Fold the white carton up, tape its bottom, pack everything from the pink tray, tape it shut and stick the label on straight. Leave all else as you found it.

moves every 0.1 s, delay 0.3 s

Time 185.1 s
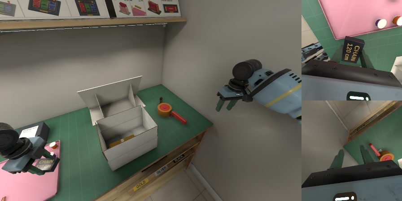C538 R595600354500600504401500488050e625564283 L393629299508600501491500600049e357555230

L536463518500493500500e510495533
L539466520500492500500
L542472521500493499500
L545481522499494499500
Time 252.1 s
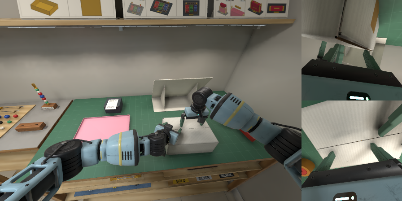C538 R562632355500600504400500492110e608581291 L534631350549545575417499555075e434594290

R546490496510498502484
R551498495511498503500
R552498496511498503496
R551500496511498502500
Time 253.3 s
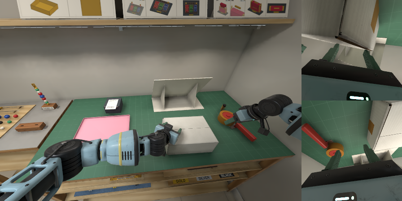C538 R615621351491591540401497485070e643566254 L534631350549545575417499555075e434594290

R540517499517497503500
R532517501516498502500
R525515502514499501500
R519514501512499501500
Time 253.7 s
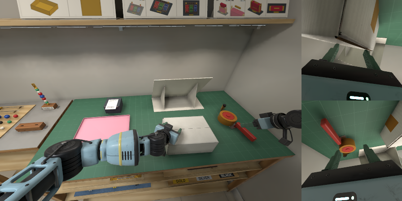C538 R640625349486580558402497481070e647560244 L534631350549545575417499555075e434594290

R514511501509499501500
R510507501506499500500
R504503501503500500500
hold
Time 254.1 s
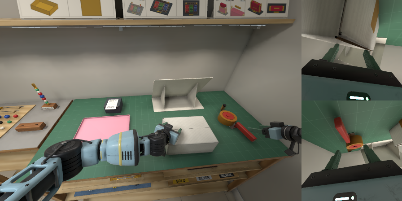C538 R652632349483566573402499478070e647562241 L534631350549545575417499555075e434594290

hold
hold
hold
hold
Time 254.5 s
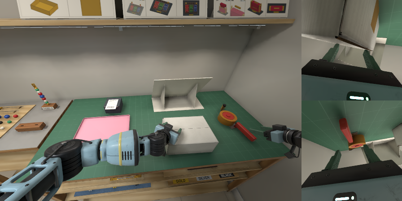C538 R654633350482561577403500478070e646565241 L534631350549545575416499555075e434594290

R501501501
hold
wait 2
R499505507
R498511514
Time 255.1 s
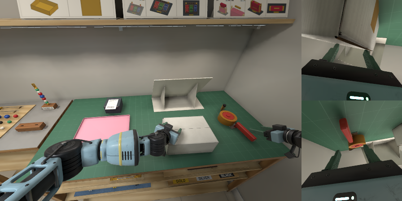C538 R654634350482561577403500478070e646565241 L534631350549545575416499555075e434594290

R497519524
R496525533
R495528536500499500500
R495529533
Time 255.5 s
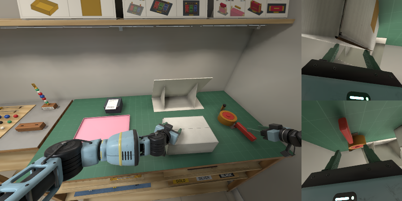C538 R654637354482561577403500478070e645569243 L534631350549545575416499555075e434594290

R496526524
R498521514
R500515507
R500510504
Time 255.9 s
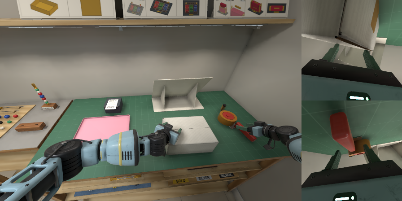C538 R651649368481561576403499476070e634585259 L534631350549545575416499555075e434594290

R500505502
hold
hold
R501501500500500499460
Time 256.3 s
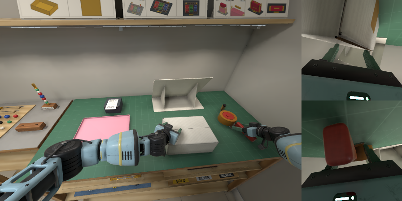C538 R651655370481562577403500477070e627590267 L534631350549545575416499555075e434594290

R500501501500500500460
R500501501500500500460
R500501501500500500460
R501501500500500500467
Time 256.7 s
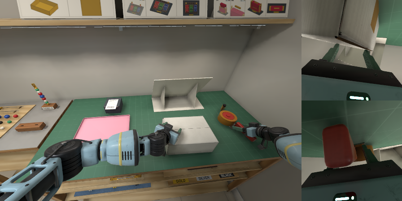C538 R651655370482562577403500477055e627590267 L534631350549545575416499555075e434594290

R500500500
hold
hold
R500493500
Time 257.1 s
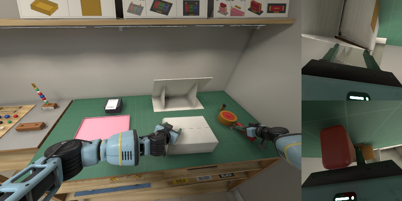C538 R651655371482561577403500477022e627590267 L534631350549545575416499555075e434594290

R500483500
R499468500501498498500
R497459499502495495500
R495465497503492492500
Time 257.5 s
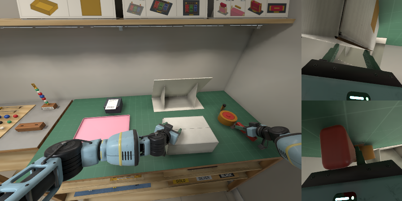C538 R651653370482562576403500477022e628589266 L534631350549545575417499555075e434594290

R493476497504489489500
R492483497503487487500
R492482497503488487500
R493482497503488487500
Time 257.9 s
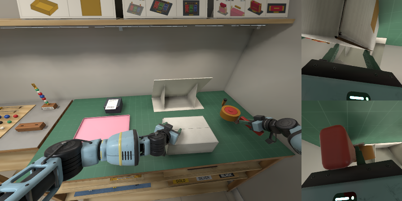C538 R650639369482563576406511468022e636581259 L534631350549545575416499555075e434594290

R493482497503488487500
R493482497504488487500
R493482497504488487500
R493482497503488487500
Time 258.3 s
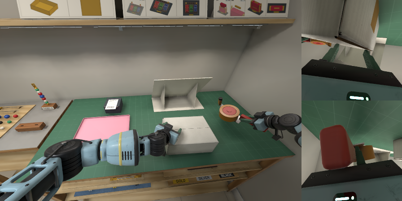C538 R646631368481565574419532451022e639575255 L534631350549545575416499555075e434594290

R492482498503488487500
R492483498503488488500
R492484497503487488500
R493483497503487488500
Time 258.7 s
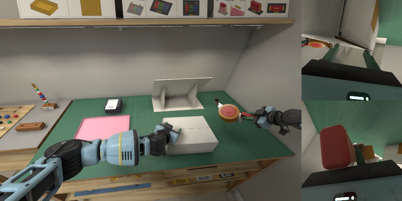C538 R643623366482566573438550439022e642570252 L534631350549545575416499555075e434594290

R493483497503487488500
R493484497503487488500
R493484497503487488500
R493484497503487488500
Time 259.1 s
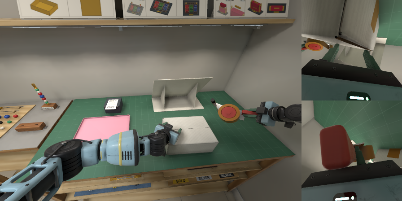C538 R640616365481568571463562431022e644567250 L534631350549545575416499555075e434594290

R493484497503487489500
R492484497503487489500
R493484497503487488500
R493484497503487488500
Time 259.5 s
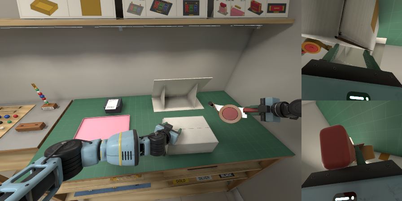C538 R637609363481569569491569428022e645563249 L534631350549545575416499555075e434594290

R493485497503487488500
R493485498503487488500
R493486498503487489500
R493488497503487489500
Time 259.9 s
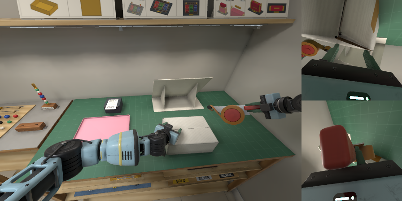C538 R634603362481571568519571432022e645561247 L534631350549545575416499555075e434594290

R492491496503486488500
R493493497503486488500
R493496497502486489500
R493497497502486489500
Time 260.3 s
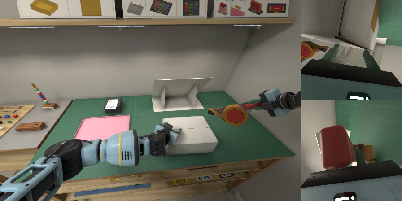C538 R631597360481572567546567441022e646559247 L534631350549545575416499555075e434594290

R492498497503486490500
R492499497503486490500
R493499496502486489500
R493499497502486489500e500496501
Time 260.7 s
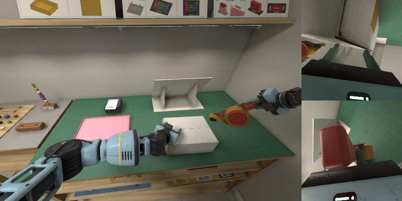C538 R628596359480574565569557456022e646558246 L534631350549545575416499555075e434594290

R492498497503486489500
R492498496503486489500
R493500496502486489500
R493499497502487489500
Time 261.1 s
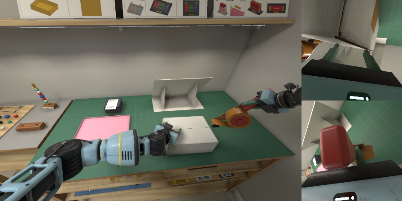C538 R624596357479575563586545475022e646558246 L534631351549545575416499555075e434594290

R493499498502488490500
R495499498502490493500
R497499499501494495500
R499499499
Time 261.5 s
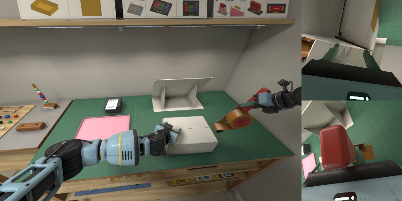C538 R621596356480576561596529495022e646557246 L534631351549545575416499555075e434594290

R500499500500499499500
hold
hold
R496503501
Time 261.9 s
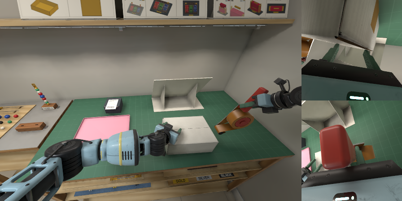C538 R620596355480577561597523503022e646557246 L534631351549545575416499555075e434594290

R492507502
R486514503
R482518503500499500500
R482515502
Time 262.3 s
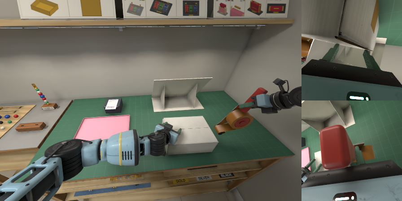C538 R619597355480577561597522504022e646557246 L534631351549545575416499555075e434594290

R484508501
R486502500
R488501499
R490500500
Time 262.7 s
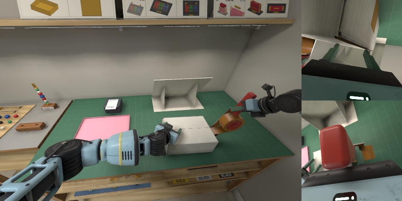C538 R612603356480577561597522504022e645561249 L534631351549545575416499555075e434594290

R491500500
hold
R494499500
hold
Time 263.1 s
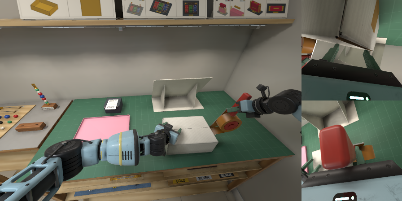C538 R608604356482577561598519504022e644562250 L534631351549545575416499555075e434594290

hold
R495497500
R495494500
R495489500
R495484500
R495482500
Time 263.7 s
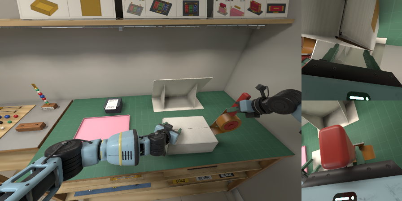C538 R608604356483577561598518504022e644562251 L534631351549545575416499555075e434594290

R495481500
R495482500
R496482500
R496483501
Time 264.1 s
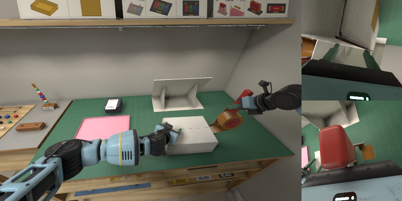C538 R608598356483578561598518504022e644561251 L534631351549545575416499555075e434594290

R496485501
R492488500500500502500
R490491500500500499500
R486494500501500498500
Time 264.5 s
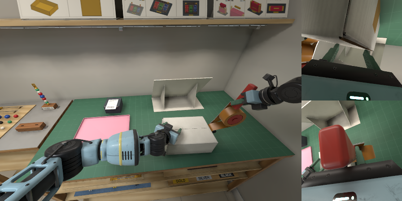C538 R607591356482577561598520504022e644560251 L534631351549545575416499555075e434594290

R485498500501500497500
R486500500500500497500
R488501500500500498500
R490501500500499498500
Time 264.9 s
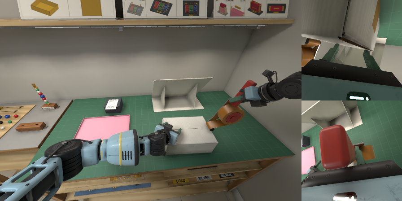C538 R603587356482577561598520504022e644561253 L534631351549545575416499555075e434594290

R494502499
hold
hold
hold
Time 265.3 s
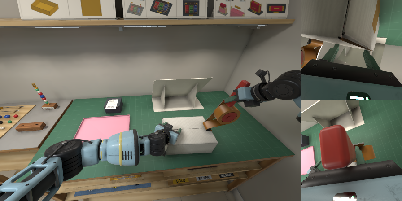C538 R598587356484578561599517505022e642562256 L534631351549545575416499555075e434594290

R500502501 L500504499
L500501498498500500493
L501496496499499499500
L503491493501499498478
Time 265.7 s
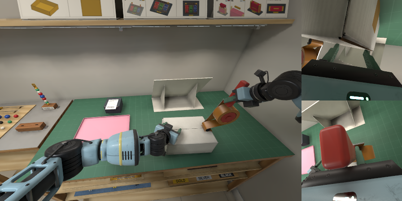C538 R597587356484577561598517505022e642562257 L534631351549545575416499555075e434594290

R500501500 L506492486504500497500
L508497481506500496479
L509499479506500496500e502515491
Re500497501 L510499479506500496483e504514491
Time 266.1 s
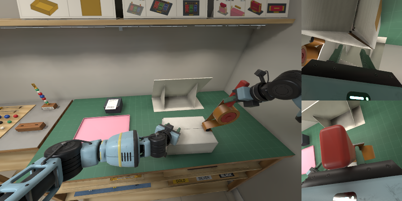C538 R597587355484578561598517505022e642562256 L535629348548545575416500554054e434595290

R496501500500500498500 L509502481506500496500e504515489
R490500500500500496500 L507505485505500497500e504514489
R479499499500500494500 L504510491503500498500e503510492
R471499499500500493500 L501512497
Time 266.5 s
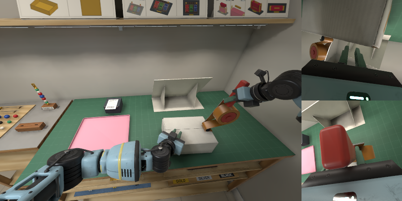C538 R596587355484578561598517505022e642562256 L539628338551533579416500554020e435601286

R466499499500500492500 L500509500
R464500499500500492500 L499509501
R462500499500500491500
R461500500501500490500
